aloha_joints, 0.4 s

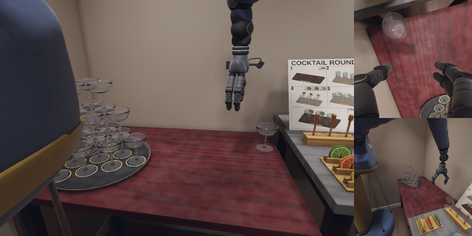R joints 105 43 -127 92 -64 10 -26, 820 -377 224, 0 0 -100, -96 27 0, 104, tips 0 -64 176, 15 62 178, -15 63 178. Torso joints 804. Camera -13 -315 446, 92 20 -34, 21 -98 -3
[1.841, 0.748, -2.209, 1.600, -1.114, 0.179, -0.461, 0.68, 0.000, -0.064, 0.176, 0.015, 0.062, 0.178, -0.015, 0.063, 0.178, 0.804]

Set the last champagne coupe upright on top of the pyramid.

[1.745, 0.797, -2.165, 1.431, -1.122, 0.174, -0.581, 0.69, 0.000, -0.064, 0.176, 0.015, 0.063, 0.178, -0.015, 0.063, 0.178, 0.806]
